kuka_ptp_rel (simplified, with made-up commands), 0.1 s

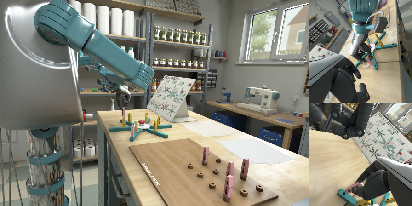R joints 62 11 -91 108 20 -91 87, 402 38 88, 4 1 -100, 99 13 4, 0, tips 17 37 124, 17 58 125, 7 45 62. L joints 52 60 -61 126 70 -59 0, 377 164 153, 0 0 -100, -50 87 0, 6, tips 17 -31 107, 18 -62 108, 6 -44 74. Torso joints 434. Base. Camera -95 -855 316, 62 76 -19, 78 -62 5

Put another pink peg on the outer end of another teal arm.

R: PTP_REL {A1 0.90, A2 0.22, A3 -1.24, A4 0.01, A5 0.51, A6 1.08, A7 -0.50}
L: PTP_REL {A1 0.07, A2 0.03, A3 0.05, A4 0.03, A5 0.09, A6 -0.05, A7 -0.01}
L: GRIP(6.9)
